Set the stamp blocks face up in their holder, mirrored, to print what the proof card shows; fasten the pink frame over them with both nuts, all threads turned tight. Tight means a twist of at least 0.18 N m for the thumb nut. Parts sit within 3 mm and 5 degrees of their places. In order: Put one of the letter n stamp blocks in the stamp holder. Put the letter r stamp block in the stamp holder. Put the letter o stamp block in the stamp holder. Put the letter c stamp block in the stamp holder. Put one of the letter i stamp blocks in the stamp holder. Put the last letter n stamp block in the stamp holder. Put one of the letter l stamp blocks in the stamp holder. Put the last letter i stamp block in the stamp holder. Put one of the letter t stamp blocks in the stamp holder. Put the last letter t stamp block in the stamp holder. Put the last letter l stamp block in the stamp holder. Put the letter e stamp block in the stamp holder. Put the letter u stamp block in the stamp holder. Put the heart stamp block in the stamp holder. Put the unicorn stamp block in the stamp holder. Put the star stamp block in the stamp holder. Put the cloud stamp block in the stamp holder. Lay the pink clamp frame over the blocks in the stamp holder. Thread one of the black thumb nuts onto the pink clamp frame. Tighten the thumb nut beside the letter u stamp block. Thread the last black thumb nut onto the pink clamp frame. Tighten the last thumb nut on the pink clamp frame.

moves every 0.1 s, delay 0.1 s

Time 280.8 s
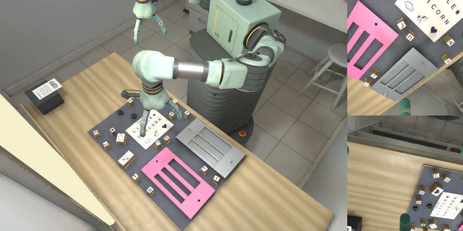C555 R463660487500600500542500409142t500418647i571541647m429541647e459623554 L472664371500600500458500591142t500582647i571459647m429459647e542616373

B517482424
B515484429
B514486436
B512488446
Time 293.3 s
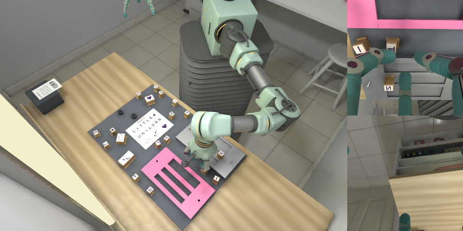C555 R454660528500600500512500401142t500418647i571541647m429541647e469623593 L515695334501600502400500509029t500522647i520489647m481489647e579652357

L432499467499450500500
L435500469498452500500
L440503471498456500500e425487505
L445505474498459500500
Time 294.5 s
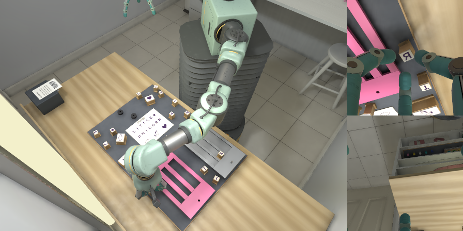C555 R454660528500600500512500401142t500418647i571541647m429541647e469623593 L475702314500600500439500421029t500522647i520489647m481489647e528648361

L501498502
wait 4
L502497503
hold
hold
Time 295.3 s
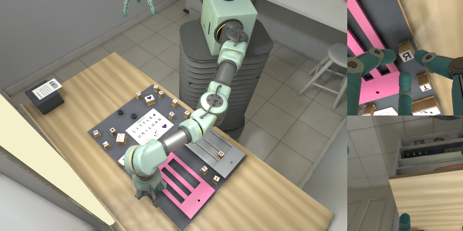C555 R454660528500600500512500401142t500418647i571541647m429541647e469623593 L475702314500600500439500421029t500522647i520489647m481489647e529648361

L501498502
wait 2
L499502500500502501500
L498507499500503501500
L498511499
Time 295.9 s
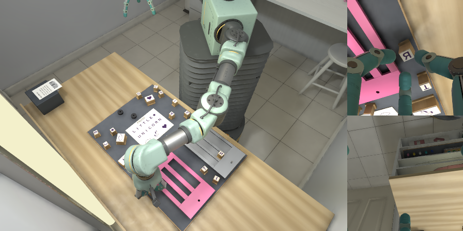C555 R454660528500600500512500401142t500418647i571541647m429541647e469623593 L475703314500600500437500422029t500522647i520489647m481489647e528648361

L499512500
L500512501
L501511501t500496500i495502500m504502500
Lt500495500i495503500m505503500
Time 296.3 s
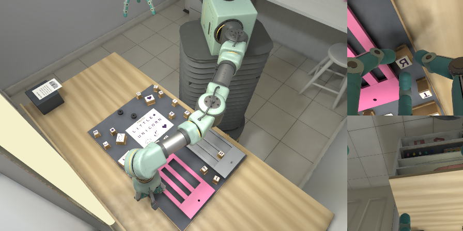C555 R454660528500600500512500401142t500418647i571541647m429541647e469623593 L474708314500600500437500423027t500522647i519489647m481489647e527651361

L501503502t500495500i495503500m505503500
Lt500495500i495503500m505503500
Lt500495500i499500499m501500499
Lt500495500
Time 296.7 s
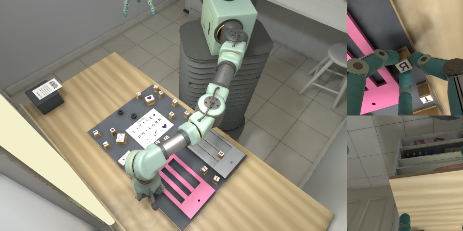C555 R454660528500600500512500401142t500418647i571541647m429541647e469623593 L474709314499600500437500423018t500515647i516492648m485492648e527651361

Lt500498499i495502498m505502498
Lt500497498i490505496m510505496
hold
L502495501
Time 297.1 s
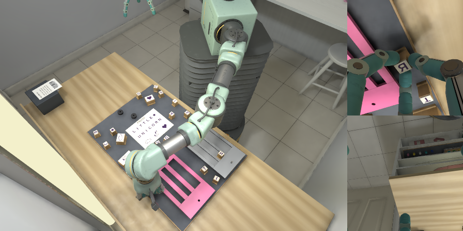C555 R454660528500600500512500401142t500418647i571541647m429541647e469623593 L474709314499600500437500423015t500514646i515493647m485493647e527651361

L502491502500501500500i492502497m508502497
L505482504500503500500
L510474507500507500500
L522468514500515500500
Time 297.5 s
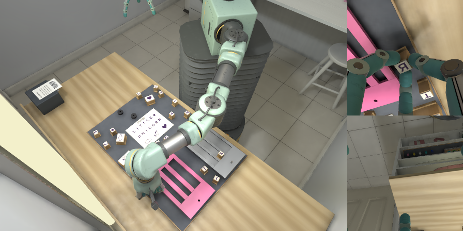C555 R454660528500600500512500401142t500418647i571541647m429541647e469623593 L475705314500600500434500425015t500514646i515493647m485493647e529649360

L535468521500524499500
L548474529499534499500
L556481535500540499500
L563488539500545499500
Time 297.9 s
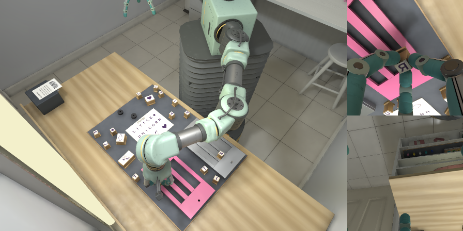C555 R454660528500600500512500401142t500418647i571541647m429541647e469623593 L488696322500600499414500450015t500514646i515493647m485493647e550648356

L566492541500548499500
L568496542500550499500
L568498542501550498500
L565500541501548498500
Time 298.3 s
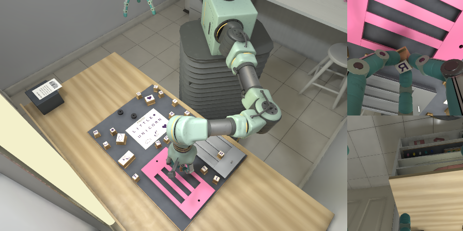C555 R454660528500600500512500401142t500418647i571541647m429541647e469623593 L509695335501600498400501502015t500514646i515493647m485493647e575652356

L561501538501545498500
L555504535501541498500e554509516
L550506530501536498500
L542510526501531499500
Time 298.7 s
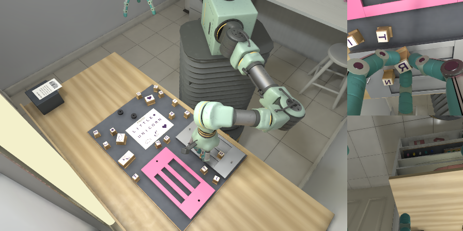C555 R454660528500600500512500401142t500418647i571541647m429541647e469623593 L528696347502600498412502548015t500514646i515493647m485493647e594655361

L535513522501525499500
L525515516501518499500
L516515510500511499500
L508510506500506500500
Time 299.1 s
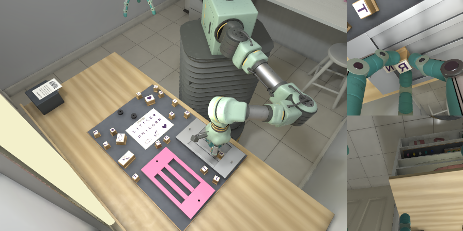C555 R454660528500600500512500401142t500418647i571541647m429541647e469623593 L537701353502600498426503568015t500514646i515493647m485493647e604657366

L504505503
Li491501497m509501497
hold
hold
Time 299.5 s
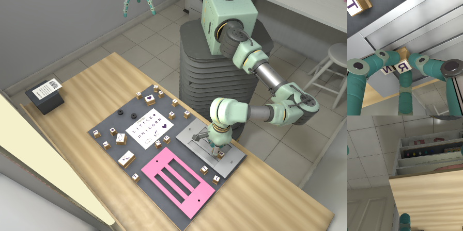C555 R454660528500600500512500401142t500418647i571541647m429541647e469623593 L538703353502600498428503570015t500513646i515492647m485492647e605657367

hold
hold
L500499500t500498499
hold
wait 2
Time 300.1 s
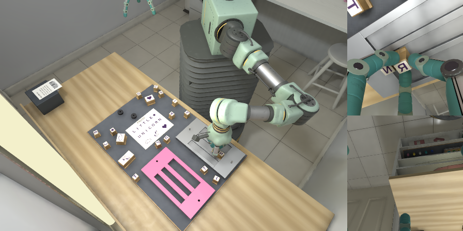C555 R454660528500600500512500401142t500418647i571541647m429541647e469623593 L538703353502600498428503569015t500513646i515492647m485492647e605657367

hold
L503498499501500498500
L504499498
L504499498501500498500
L502501499
L501502500
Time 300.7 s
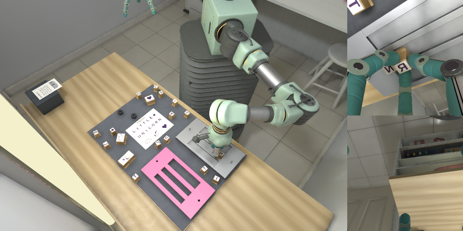C555 R454660528500600500512500401142t500418647i571541647m429541647e469623593 L539703352504600499428503569015t500513646i515492647m485492647e604656367

L501503501
L501504501
L502504500
hold
